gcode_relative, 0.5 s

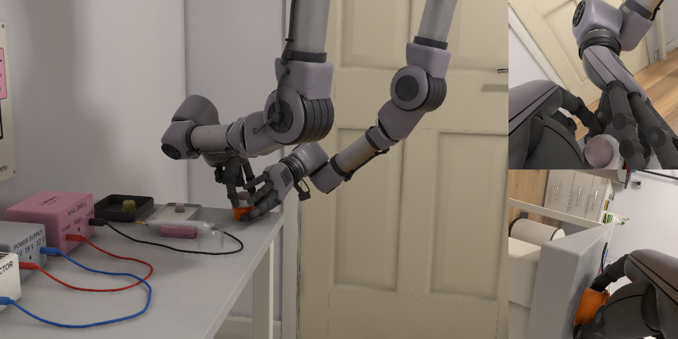R 353 72 17, 55 73 -41, -79 62 4, 68, tips 20 36 125, 24 86 126, 5 153 102, -20 145 97, -43 116 92. L 346 78 45, -20 -7 -98, -36 93 1, 31, tips 14 -14 124, 23 -77 125, 5 -44 67, -12 -42 59, -27 -39 55. Base. Camera -679 1114 455, 67 -70 -23, -72 -69 0

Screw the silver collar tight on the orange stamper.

T1 G91 G1 X0.0 Y0.0 Z0.0 A0.0 B0.0 C0.0 S53.3
T2 G91 G1 X-0.8 Y3.0 Z0.0 A-0.3 B0.1 C39.5 S31.2
T2 M100 (middle) 0.0 0.8 4.2
T2 M100 (ring) 0.2 1.4 5.1
T2 M100 (little) -0.5 0.1 3.2
